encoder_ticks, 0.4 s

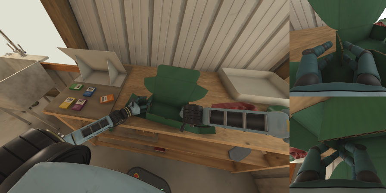R joints 97 28 -115 116 -131 78 -158, 493 -91 913, 59 -13 -80, 22 98 0, 0, tips 18 -7 130, 19 5 129, -19 8 129, -19 -1 128. L joints -12 42 -21 112 -165 -2 -72, 509 170 892, 86 -50 -10, -50 -86 -1, 24, tips 19 20 131, 19 -20 131, -19 -20 131, -19 20 131. Torso joints 698. Base. Head 22 48. Camera 122 30 1397, 62 25 -74, 38 -93 0
3155,2364,735,3368,555,2934,247,0,18,-7,130,19,5,129,-19,8,129,-19,-1,128,1912,2531,1813,3318,175,2025,1224,24,19,20,131,19,-20,131,-19,-20,131,-19,20,131,698,0,0,2048,2299,2594

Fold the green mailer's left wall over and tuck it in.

3148,2361,731,3358,551,2928,248,0,19,17,115,16,-27,105,-19,-25,105,-19,27,106,2195,2783,1573,3378,396,2210,1273,24,19,20,131,19,-21,131,-19,-20,131,-19,20,131,698,0,0,2048,2297,2594
